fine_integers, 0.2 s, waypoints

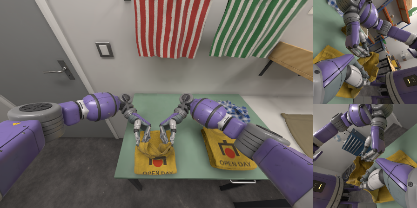R 339 -53 946, -99 0 -14, 5 93 -37, 0, tips 16 39 126, 23 51 126, 8 51 126, -13 47 121. L 339 61 945, -99 0 -13, -5 93 37, 0, tips 15 -37 126, 22 -51 126, 5 -51 125, -13 -47 122. Base. Head 0 45. Camera 150 0 1359, 71 0 -71, 0 -100 0
33882,-5265,94569,-3270,-16871,2832,0,1555,3945,12551,2279,5122,12599,752,5061,12590,-1273,4728,12122,33923,6142,94460,3287,-16822,-2894,0,1529,-3667,12568,2167,-5084,12584,522,-5050,12539,-1265,-4667,12189,0,0,0,-15,7838

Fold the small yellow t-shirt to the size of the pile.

33879,-5266,94673,-3271,-16869,2831,0,1950,7782,10419,1805,2834,11499,457,3986,11953,-1273,4720,12120,33917,6140,94561,3292,-16825,-2899,43,1977,-7728,10497,1827,-2735,11423,465,-3996,11916,-1265,-4661,12188,-5,5,1,-16,7834
